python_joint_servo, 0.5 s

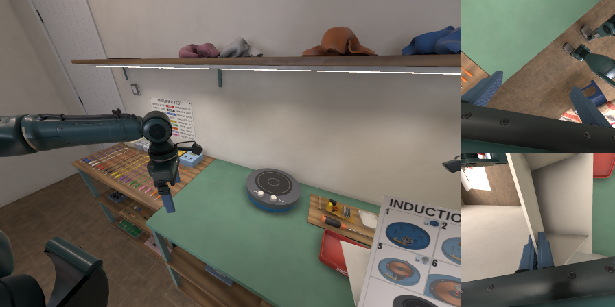R joints 108 39 -125 44 -64 115 -90, 486 -431 327, -51 -1 -86, 86 0 -51, 3. L joints 130 70 -126 122 102 -85 -13, 368 310 300, 0 0 -100, -87 -50 0, 110. Torso joints 485. Base. Camera 114 32 637, 80 30 -51, 35 -94 0
right.servo_j([1.879, 0.677, -2.176, 0.770, -1.123, 2.011, -1.577])
right.gripper.move(0.003)
left.servo_j([2.265, 1.224, -2.198, 2.123, 1.778, -1.492, -0.227])
left.gripper.move(0.110)
torso.move(0.485)
base.move(0.000, 0.000, 0.000)

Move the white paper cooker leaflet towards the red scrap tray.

right.servo_j([1.923, 0.694, -2.220, 0.866, -1.310, 1.943, -2.006])
right.gripper.move(0.000)
left.servo_j([2.265, 1.225, -2.198, 2.123, 1.777, -1.492, -0.228])
